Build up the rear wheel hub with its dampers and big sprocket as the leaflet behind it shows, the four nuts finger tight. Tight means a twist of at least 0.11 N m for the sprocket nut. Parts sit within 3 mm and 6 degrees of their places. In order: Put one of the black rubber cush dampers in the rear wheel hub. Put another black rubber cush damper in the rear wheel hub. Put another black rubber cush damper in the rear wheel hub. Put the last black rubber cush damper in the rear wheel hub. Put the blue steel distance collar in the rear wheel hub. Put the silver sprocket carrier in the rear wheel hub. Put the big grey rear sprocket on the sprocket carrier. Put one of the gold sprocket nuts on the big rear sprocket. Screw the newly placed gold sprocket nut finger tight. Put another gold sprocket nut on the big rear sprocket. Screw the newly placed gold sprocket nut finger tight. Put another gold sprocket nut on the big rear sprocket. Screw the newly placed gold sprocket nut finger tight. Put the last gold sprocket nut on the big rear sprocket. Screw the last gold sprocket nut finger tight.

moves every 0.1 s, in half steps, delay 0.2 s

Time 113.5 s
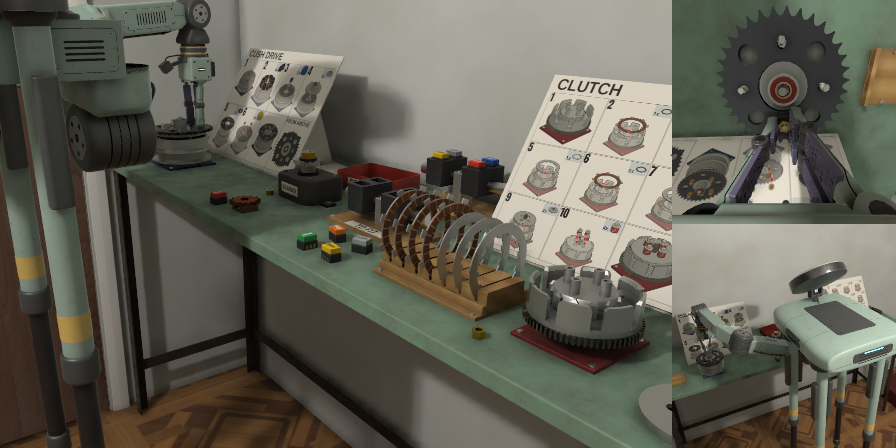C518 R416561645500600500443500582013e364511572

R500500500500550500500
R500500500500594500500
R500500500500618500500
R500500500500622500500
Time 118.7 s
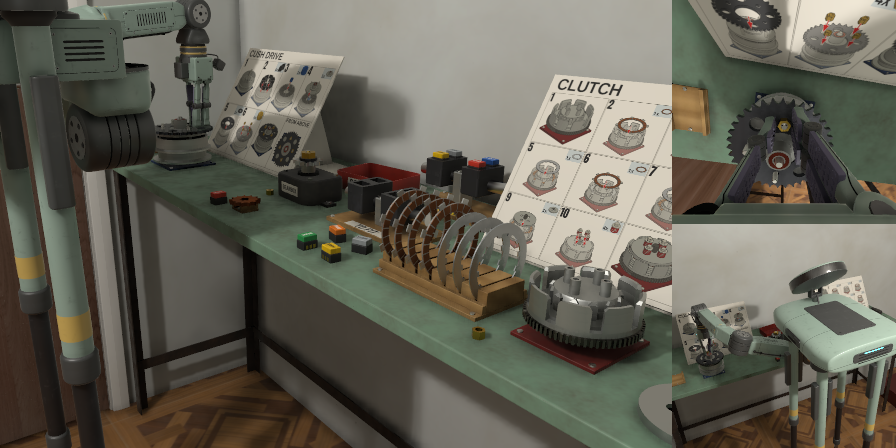C518 R416561645500600500579500439020e363512573

R498502500500380500500
R496502504500380500500e498506500
R492502506500386500500e498510504
R492502506500418500500e498508502
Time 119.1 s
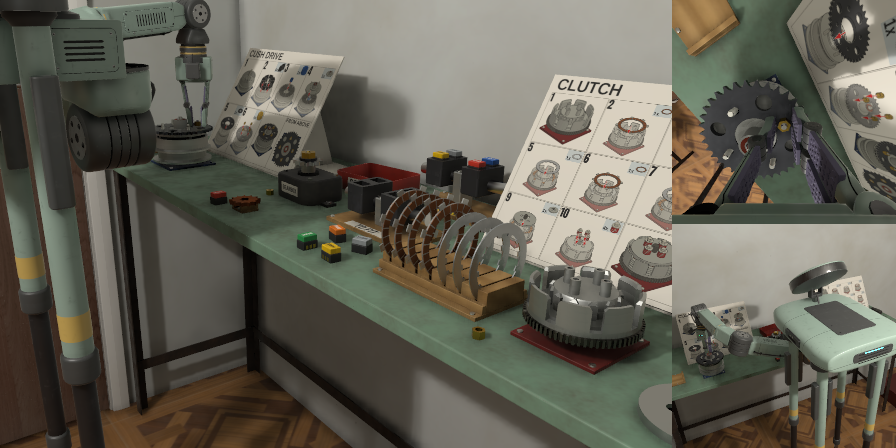C518 R416561645500600500594500534020e363512573

R496502502500454500480
R500502500500480500500
R500502500
hold
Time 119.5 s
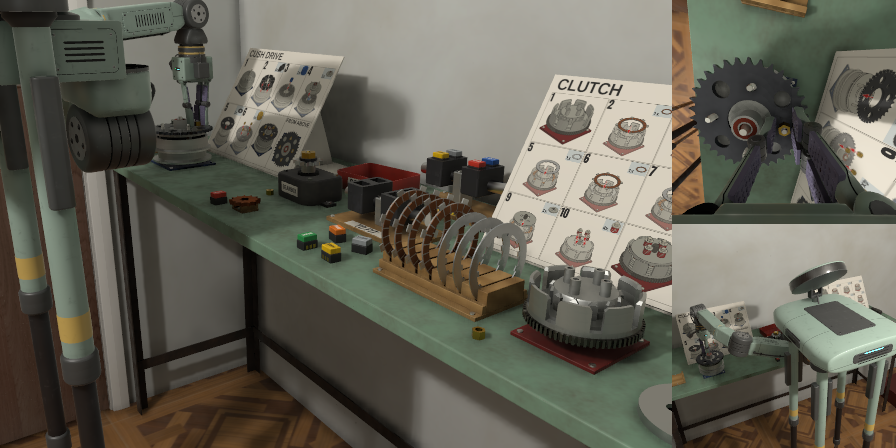C518 R415562646500600500567500575020e363513573

hold
hold
R500502500500508500500
R502502502500546502500
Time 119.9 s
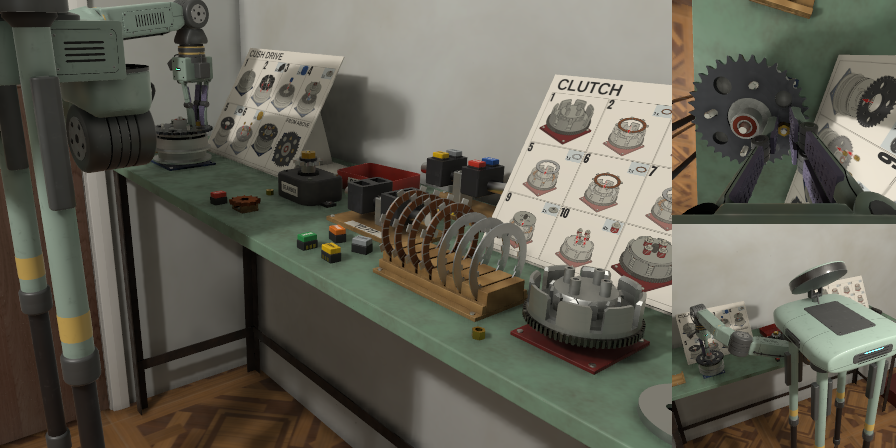C518 R415562646500600500564500577014e363512573

R502502502500586502500
R504502502500606500500
R504502502500612500500
R506502502500610500500
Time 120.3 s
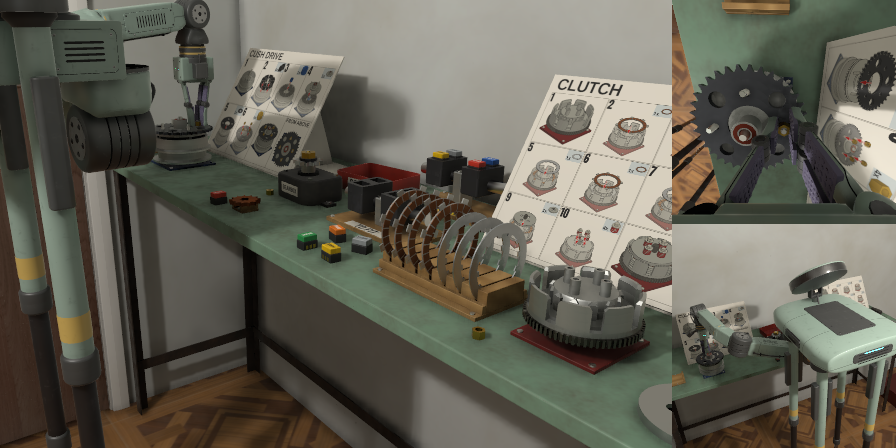C518 R415562646500600500585500553013e363514573

R506502500500612500500
R504500500500610500500
R504500498500612500500
R504500498500608500500
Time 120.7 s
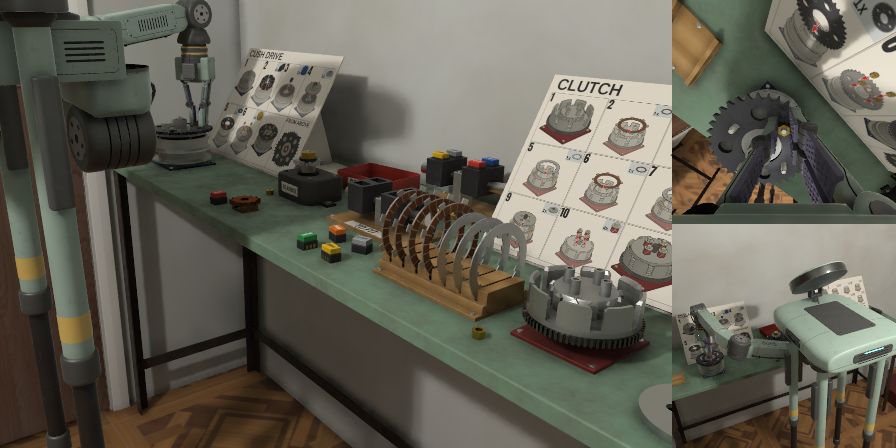C518 R416562647500600500597500476013e364518575

R504500496500606500500
R502500496500592500500
R502502498500580500500
R500502498500572500500
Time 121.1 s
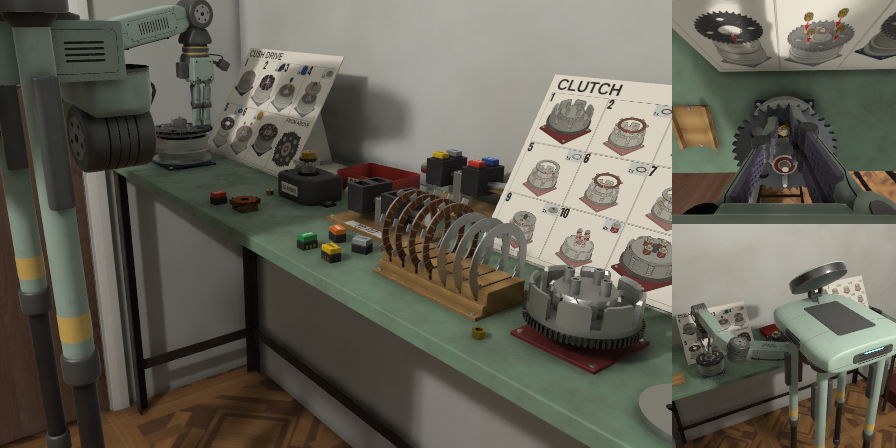C518 R417562646500600500551500414013e363521576

R500502498500570500500e498490496
R500502498500570500500
R500502498500566500500
R500502500500544500500
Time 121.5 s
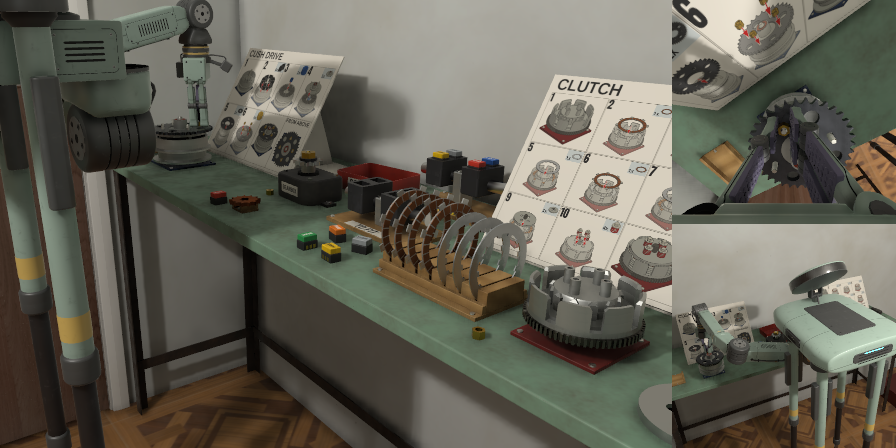C518 R417562645500600500499500400015e363522576

hold
hold
hold
R500502502500500500510
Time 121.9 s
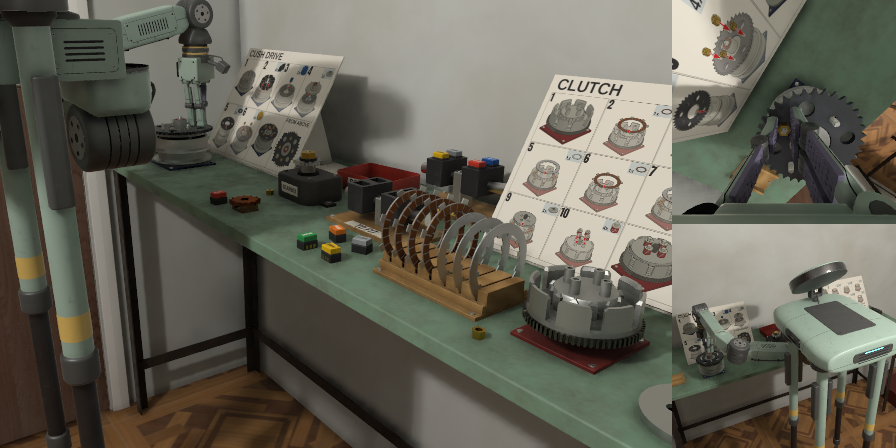C518 R417562645500600500468500405015e363522576

R500502502500500500507
hold
hold
hold
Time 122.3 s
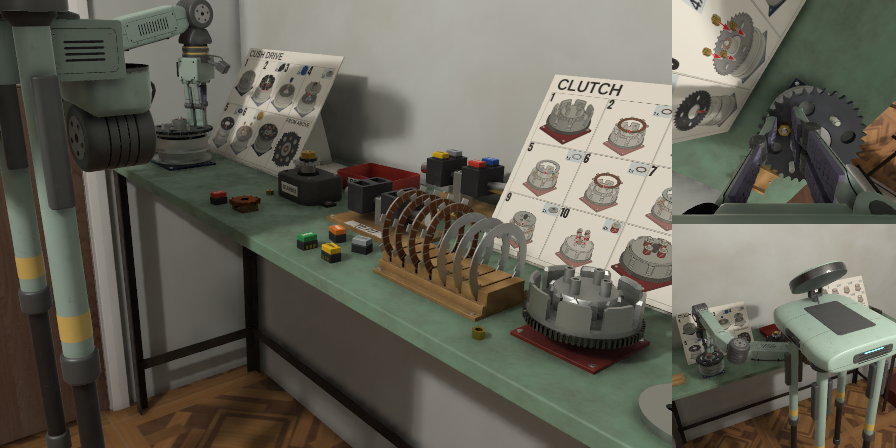C518 R417562645500600500468500405022e363522576

hold
R500480500
R504458494
R525444473
R545446447500500500505
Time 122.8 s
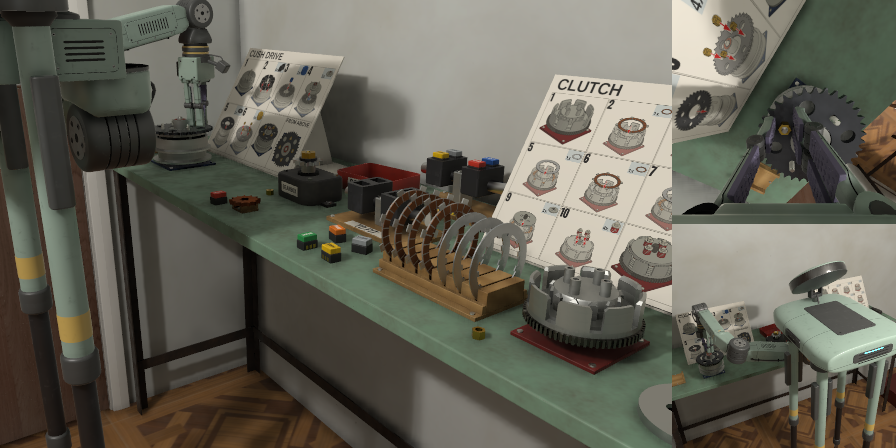C518 R417560645500600500468500405022e363521576

R566464426
R578484412500502500500
R585496406e502480492
R585500402
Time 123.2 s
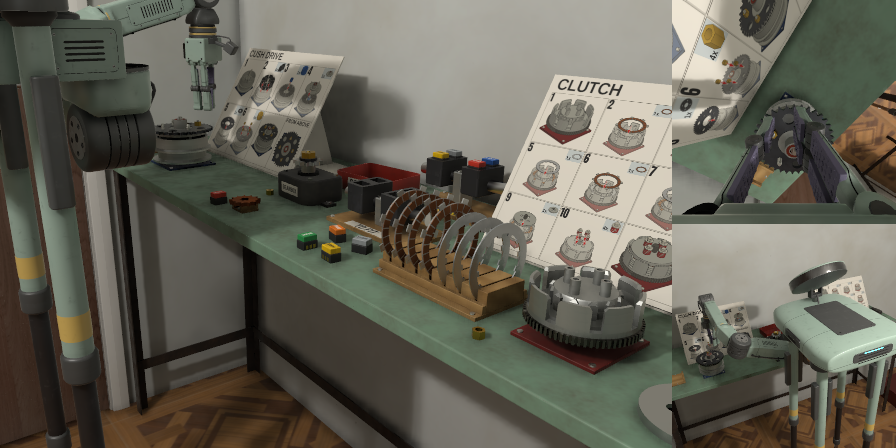C518 R426550635500600500468500405027e364515574

R583500404
R585500404498502500500
R585502406e534492517
R587502402e541506527
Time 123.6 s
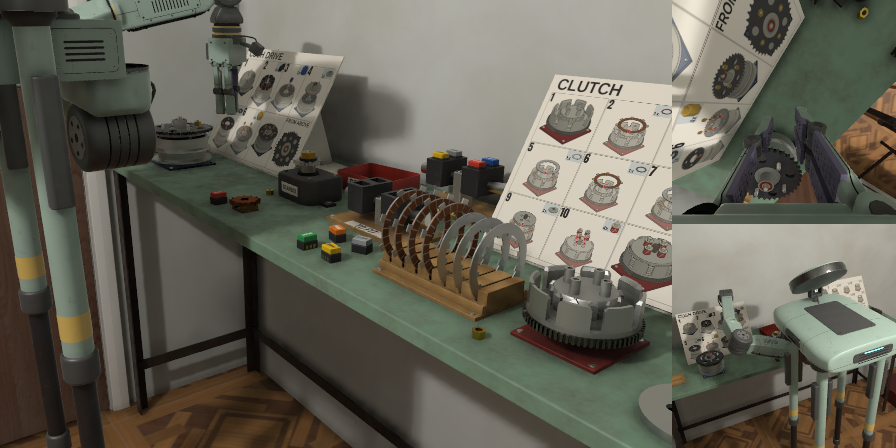C518 R443549615500600501467501406027e366511574

R587500402498502498500e549502529
R587500404
R585500404
R585500404
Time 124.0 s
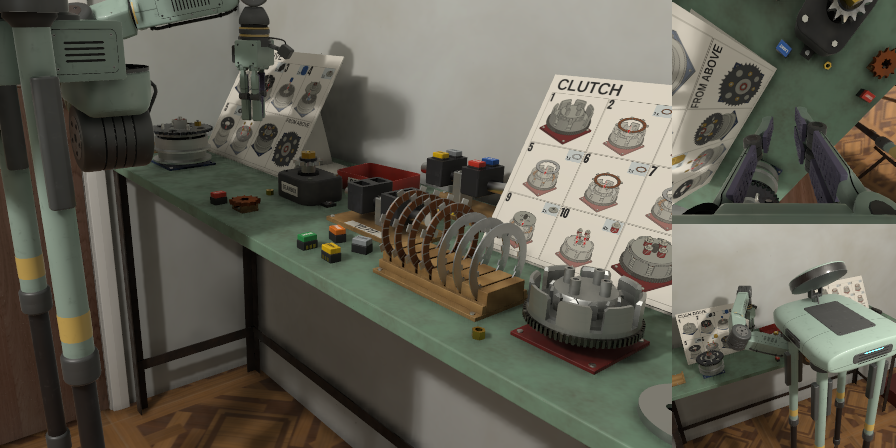C518 R463549592499600501465500406027e378508579

R587500404e585500528
R585500406500502498500e593504527
R585502406e603510527
R583500406498502500500e610504517
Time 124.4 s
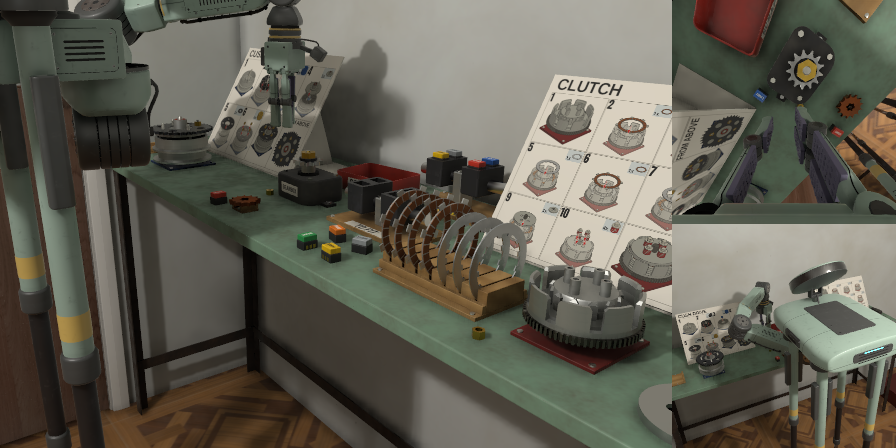C518 R478549574499600501465500406027e390506582

R583500406498502500500e614504509
R583500406e618508501
R583500406500502498500e614500489
R585500406e613492475
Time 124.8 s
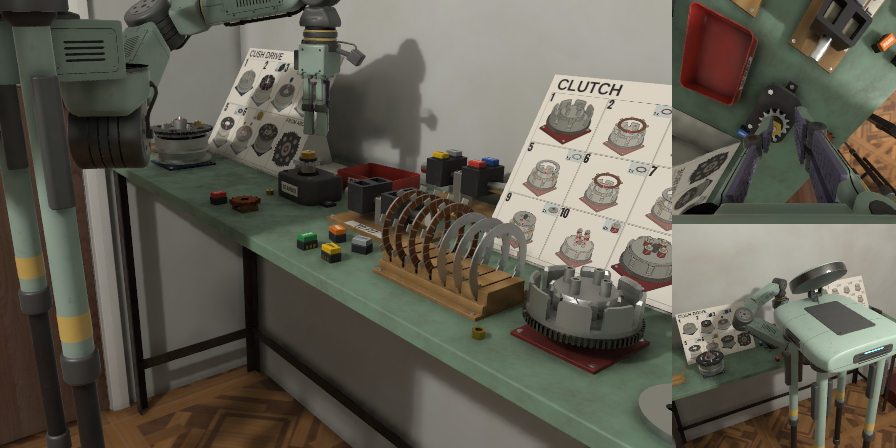C518 R496549553499600500464500407027e414506585

R583500406e619508471
R585500404498502498500e619510463
R585502406e607498451
R583500408500502498500e600490439
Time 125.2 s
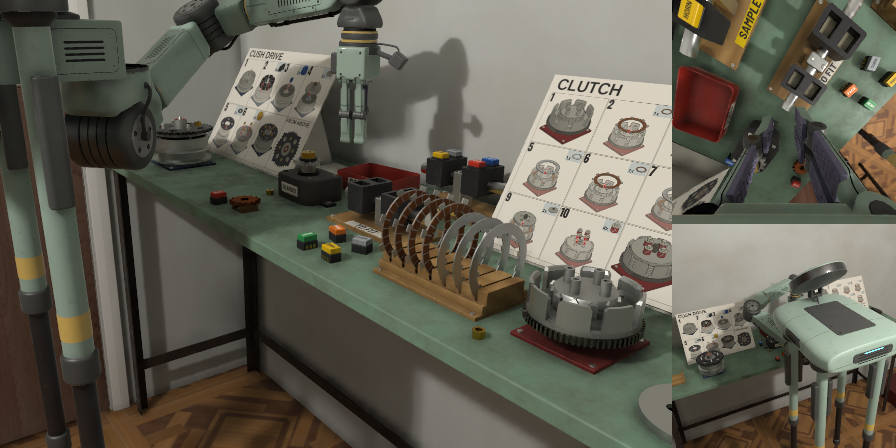C518 R513549533499600501463500407027e439507581

R583500408
R585502406
R585510406500502498500
R578524412
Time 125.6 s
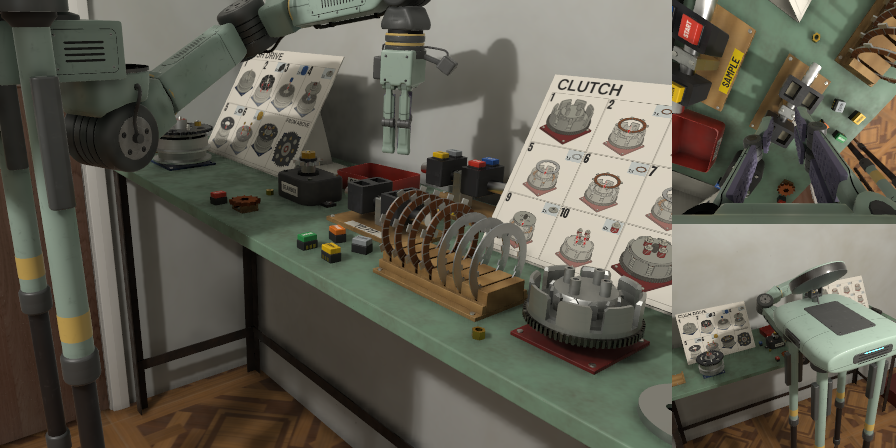C518 R530550512499600500462500408027e462506568

R564546430
R552568445
R535584469
R518586485
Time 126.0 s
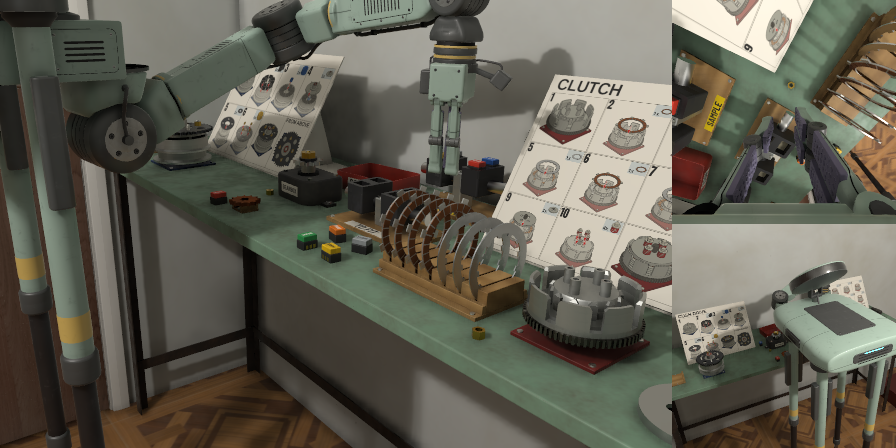C518 R546555493499600501461500408027e479508551

R508572496
R502548500
R500524502
R500508502
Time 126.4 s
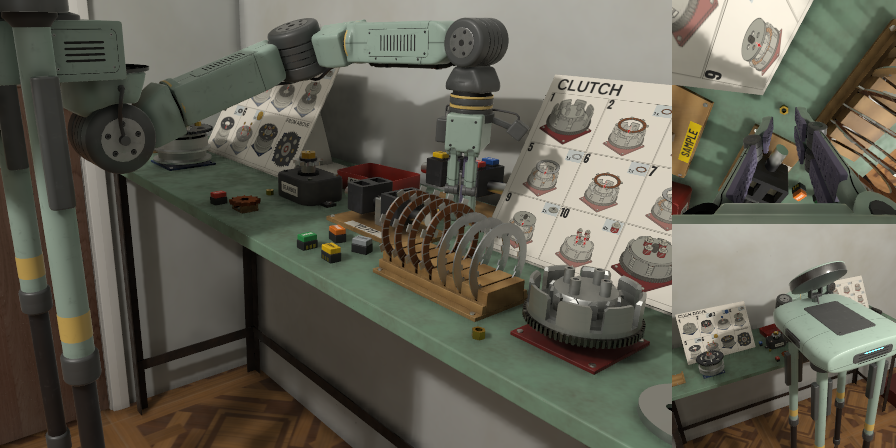C518 R551571488499600501461500408027e484516548

R500502502
hold
hold
hold
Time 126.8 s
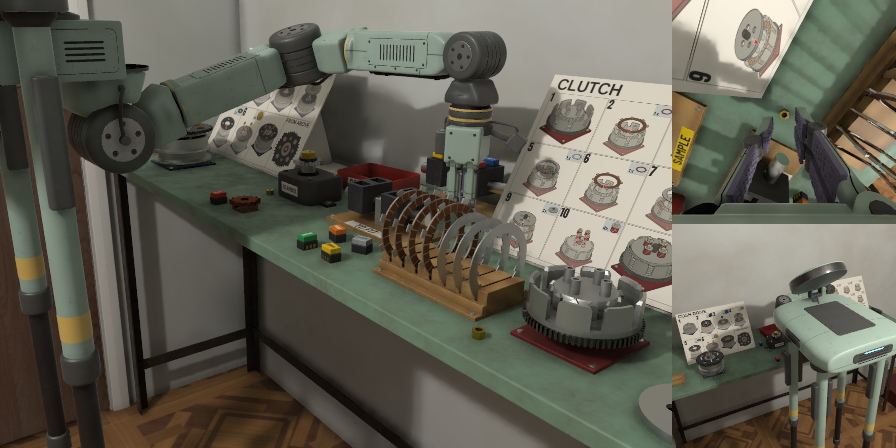C518 R551575488500600500461500408027e485517549

R500518500
R500536500
R500542500498498500500
R500532500
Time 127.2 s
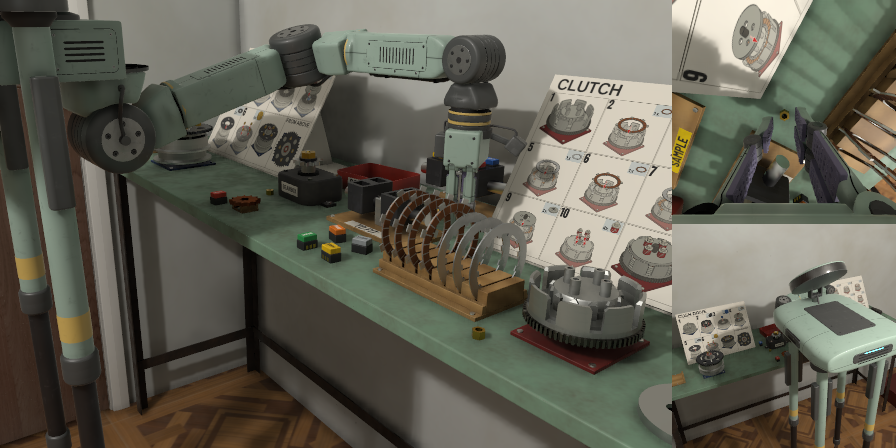C518 R551577488500600500461500408027e485518549

R500522500
R500512500
hold
hold
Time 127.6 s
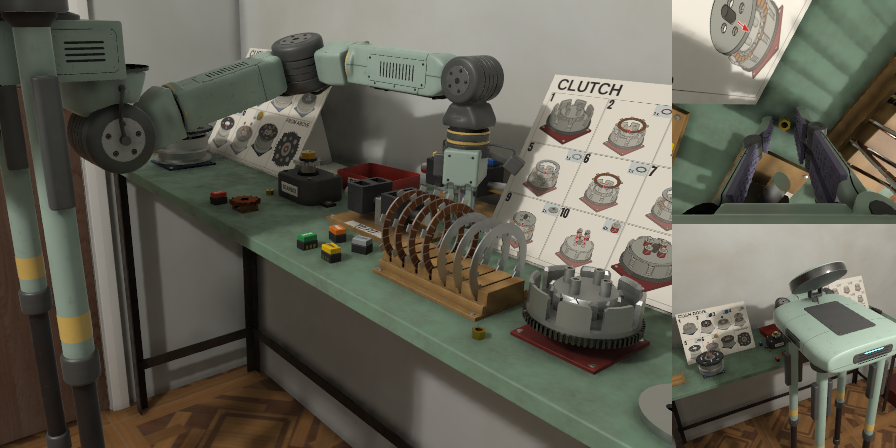C518 R551583488500600500462500408027e485521550

R500500500500500500473
hold
hold
hold
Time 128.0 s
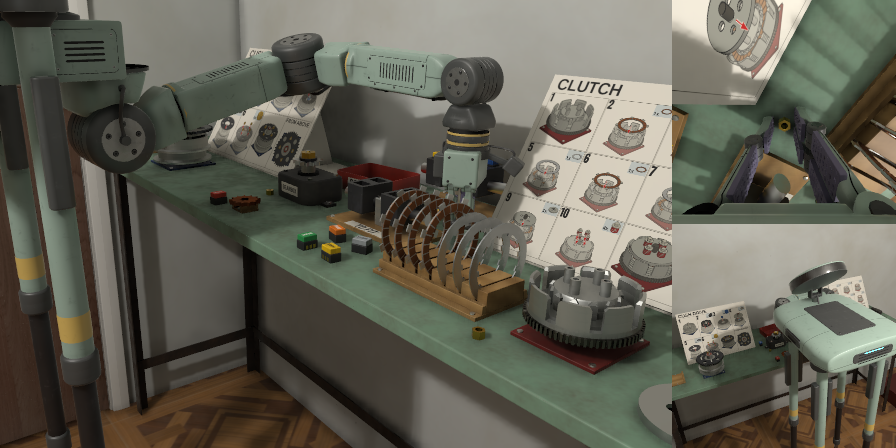C518 R551584488500600500462500408020e485521551

hold
hold
hold
hold
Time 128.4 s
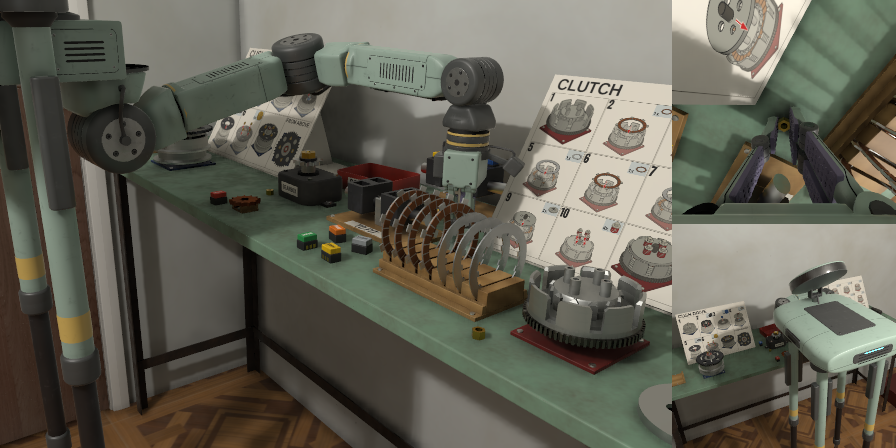C518 R551584488500600500462500408014e485521551

hold
hold
R500476500
R500450500
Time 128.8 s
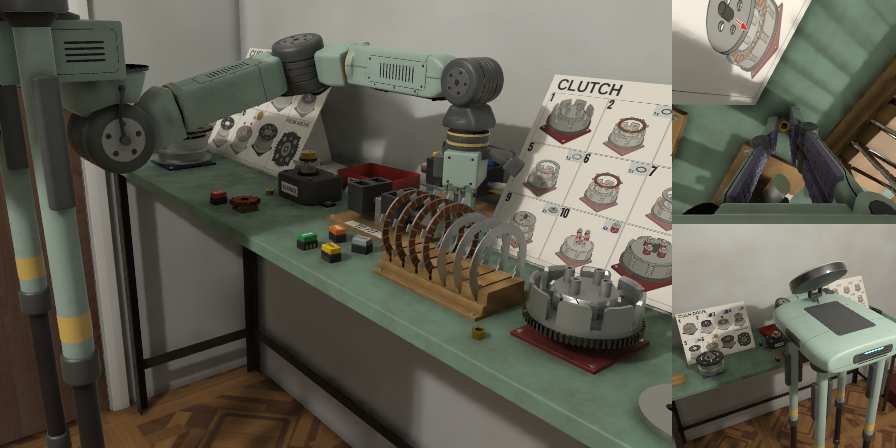C518 R551584488500600500462500408013e485521551

R500418500
R500396502
R496386504500498500500
R488388512500490500500
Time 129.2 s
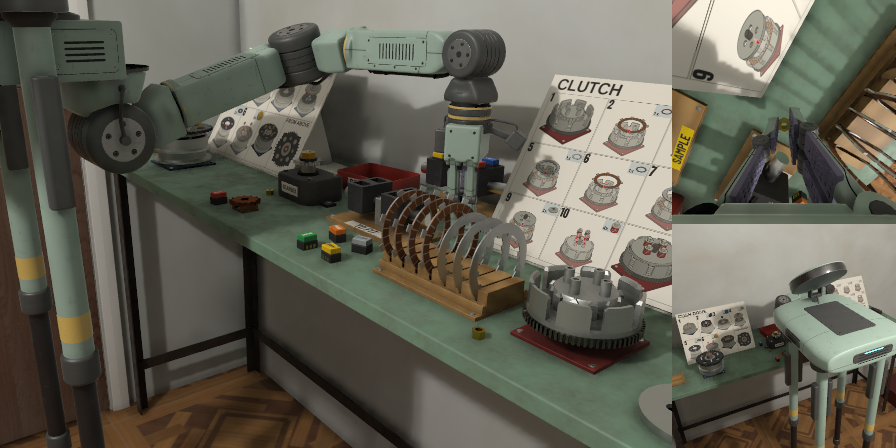C518 R551571488500600499462499408013e484517550

R465406535502472500500e465460519
R440426560502452500500e451478553
R420462578500438502500
R412488588498428502500e416496586
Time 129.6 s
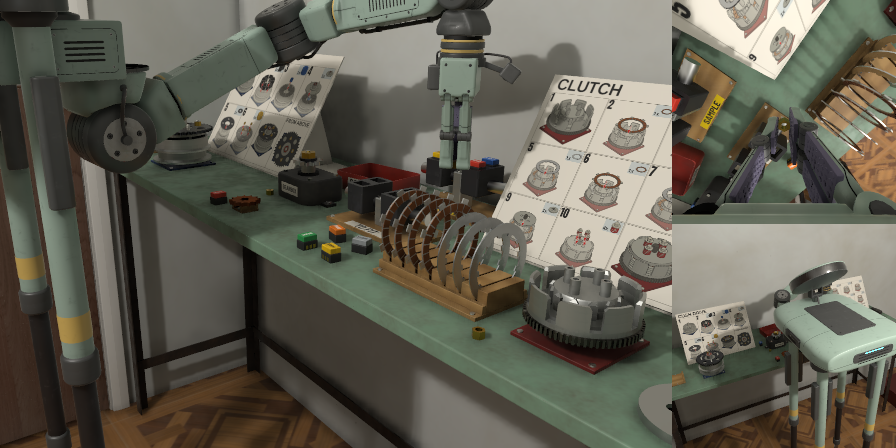C518 R544547496501600500481500402013e476506553

R407500593500424502500e410508586
R403502597500422502500e396504581
R405502593500424502500
R403502595500422502500
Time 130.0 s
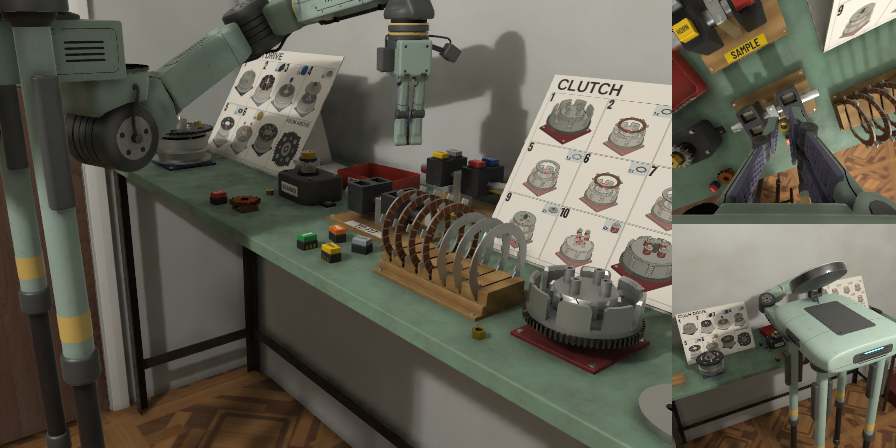C518 R527545512501600500527499404013e462506567

R405502593500424502500e382510553
R405502593500424502500e387524547
R405504595498424502500e377514533
R405502595500424502500e367500516
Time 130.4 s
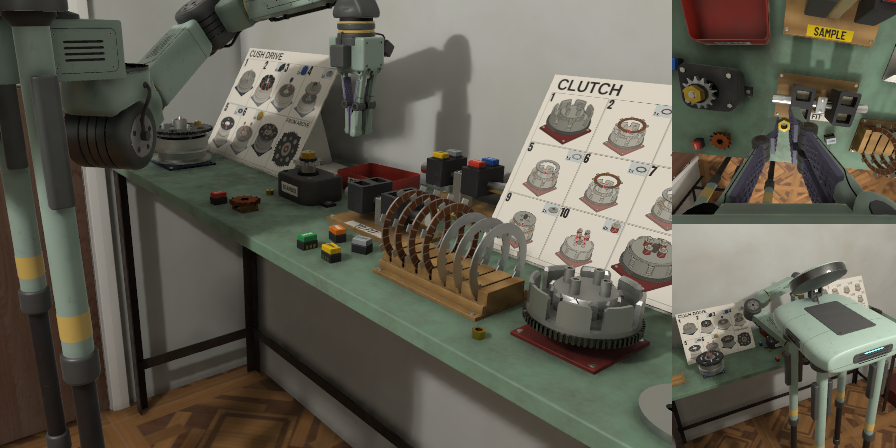C518 R508545532502600500574499433013e437505580

R403502595500422502500e366500504
R403502595500422502500
R405502593500424502500
R405502593500424502500
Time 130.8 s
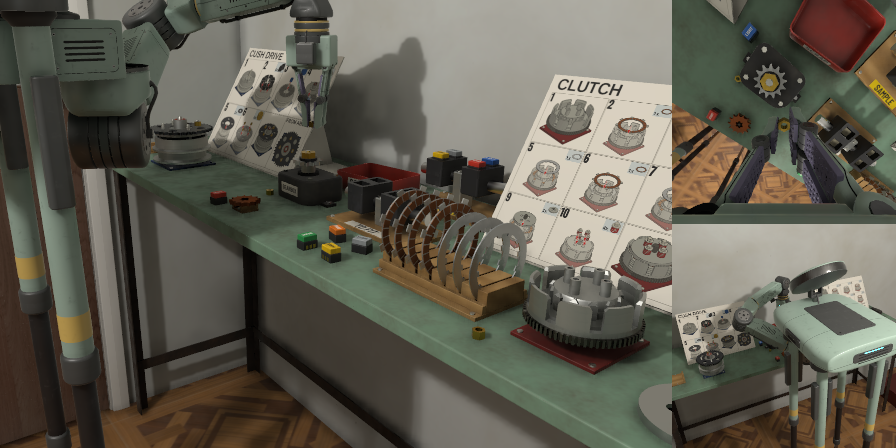C518 R488546553501600500598499482013e410507585

R405502595500422502500
R405502595500422502500e399510465
R405500593500424500500e413522470
R407500591500426500500e421516466
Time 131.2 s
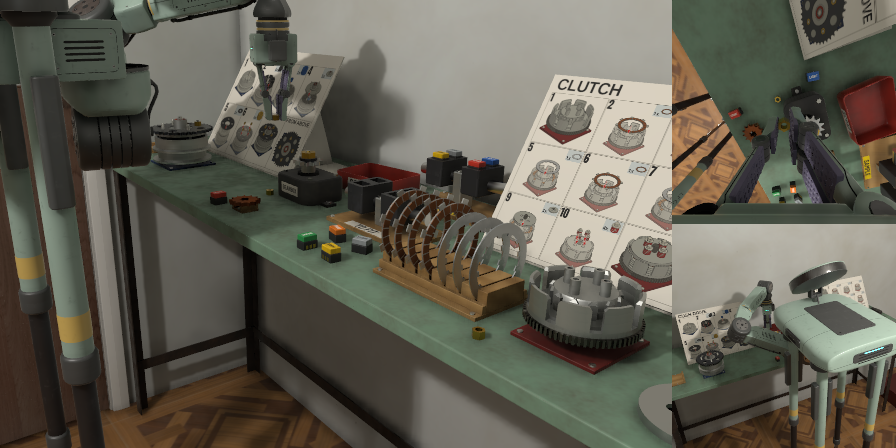C518 R468546573500600500593500538013e383507580

R405500593502424502500e429502458
R405502595502424502500
R405502595500424502500
R407502593500424500500e461508473
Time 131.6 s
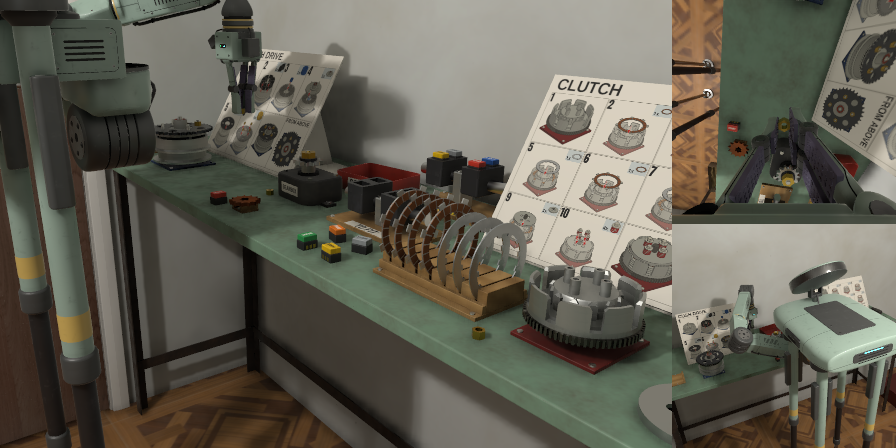C518 R449545593500600500559500581013e366509573

R407502593502424500500e469510479
R405502595502424502500e479502481
R411500590502428502500e488496486
R418504584502434502500e494508498
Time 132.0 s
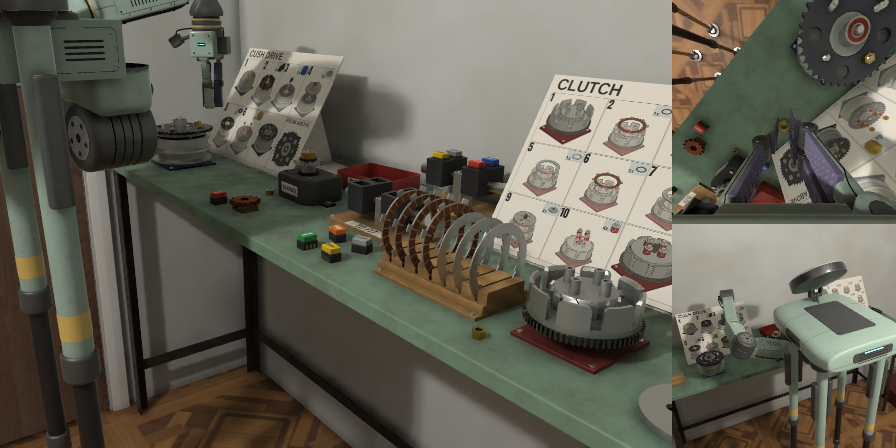C518 R427546616500600499501501600013e356510566

R440514562502452502500e494514502
R465524537502470500500e494514504
R488524516
R496520506
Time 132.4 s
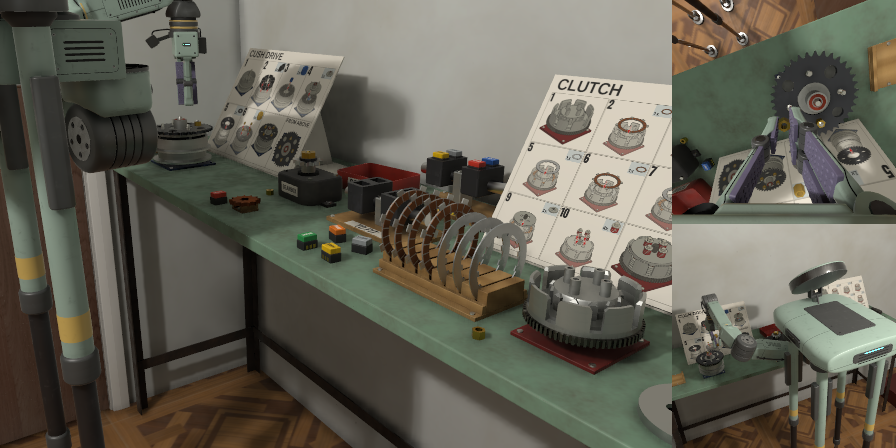C518 R414547628500600500466500594013e355512566

R500514500
R502508500
hold
hold
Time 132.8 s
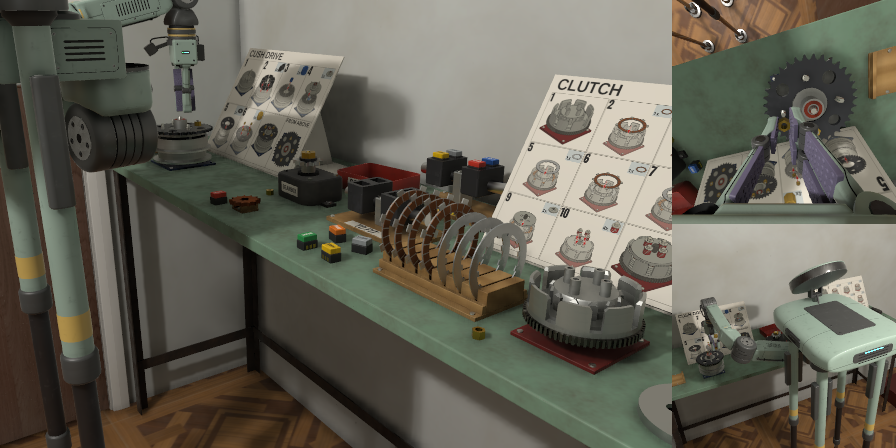C518 R413551629500600500463500593013e354514566

R500500500
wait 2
R500510500500488500500
R500522500498478500500
R500528500498484500500
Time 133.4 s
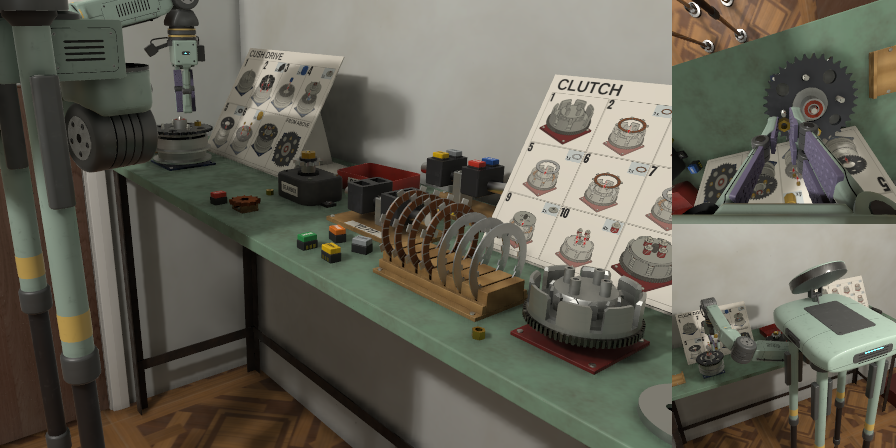C518 R413551630500600500463500593013e354514566

R500528500500494500500
R500524500
R500518500
R500510500
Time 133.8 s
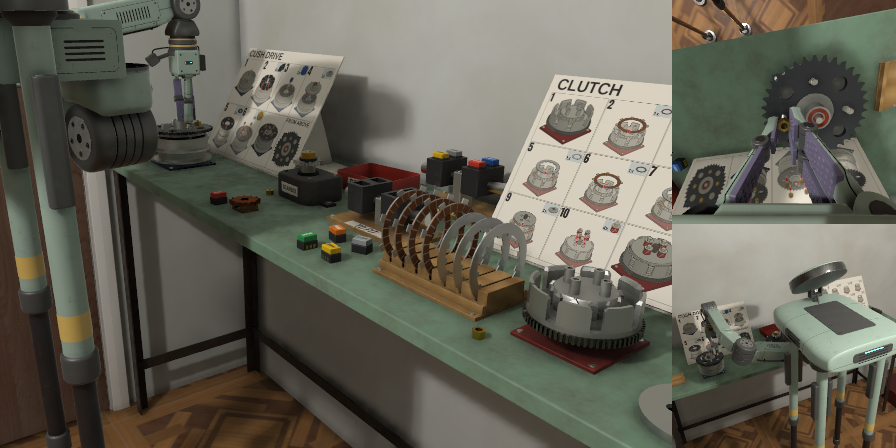C518 R413557630500600500454500589013e353515566

hold
hold
R500504500
R500508500500508500500
R500508500500548500500
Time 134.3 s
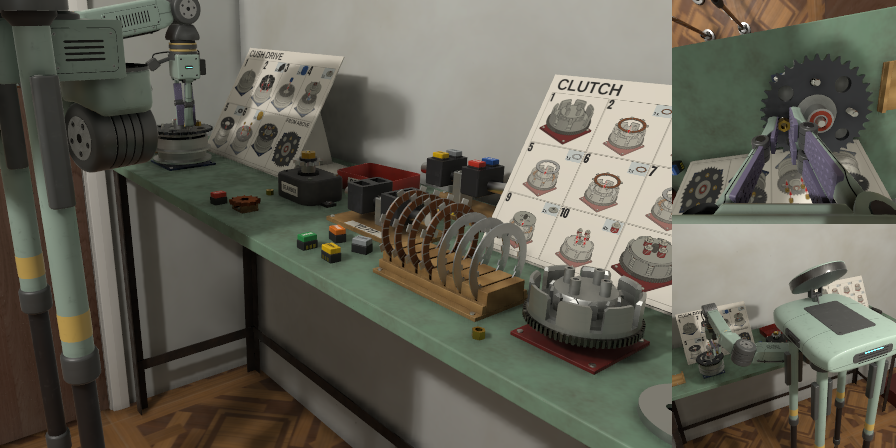C518 R413559630500600500454500589013e352516566

R500504500500594500500
R500502500500618500500
R500502500500620500500e500504502
R500502500500622500500
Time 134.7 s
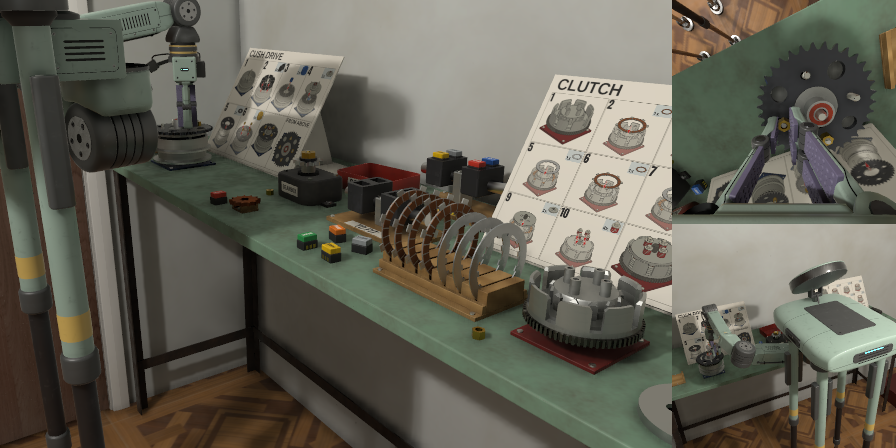C518 R413560629500600500487500599013e352519566

R500502502500624500500e502492498
R500502502500624502500
R500502502500620500500
R500502500500624500500e500496498
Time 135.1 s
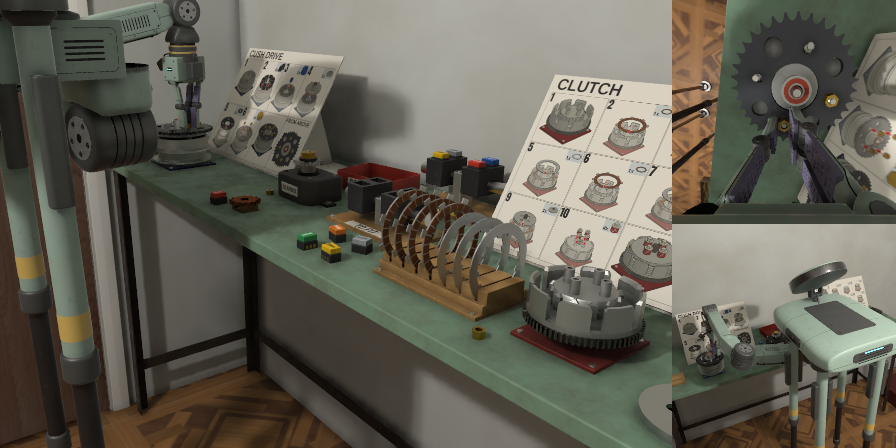C518 R413560629500600500569500572013e352520567

R500502500500622500500
R500502500500622500500e500496498
R500502502500622500500e500494498
R500502500500624500500
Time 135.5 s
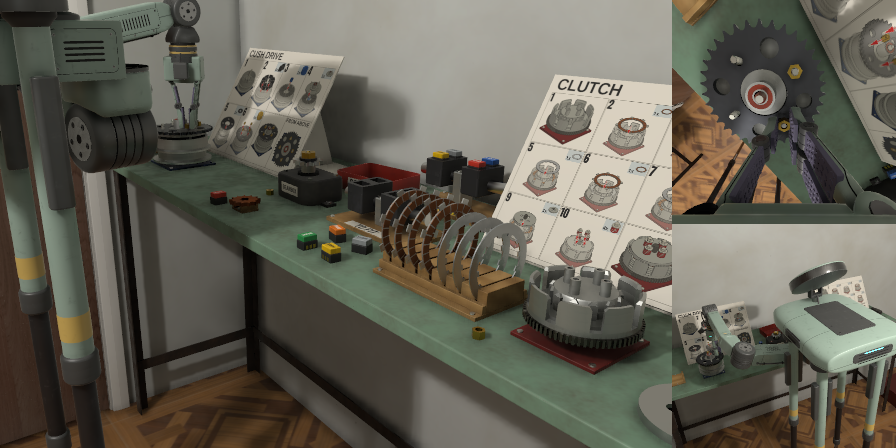C518 R413560629500600500600500492013e352520567

R502502500500622500500e500500500
R502502500500622500500e500496498
R500502500500620500500
R500502500500620500500e500498500
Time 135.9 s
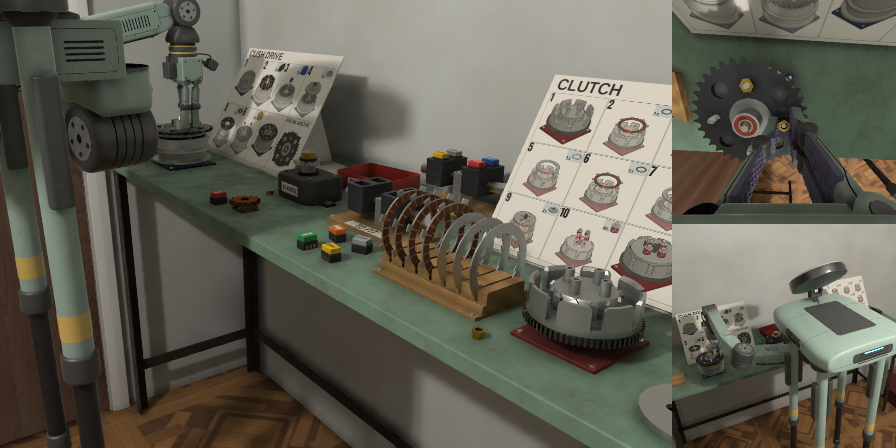C518 R413560630500600500555500417013e352520567

R500502500500620500500
R500502500500622500500e500506502
R500502500500622500500e502492498
R500502500500622500500
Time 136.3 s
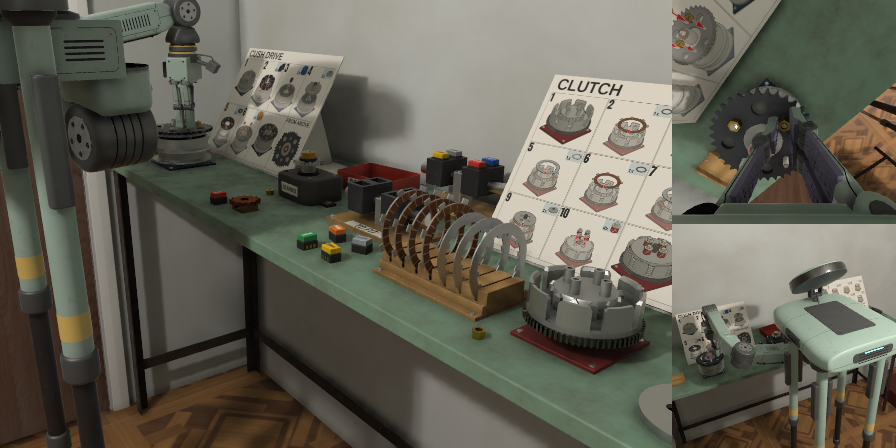C518 R413560629500600500470500405013e352520567

R500502500500622500500e500498500
R500502500500624500500e502496500
R500502500500624500500
R500502500500622500500
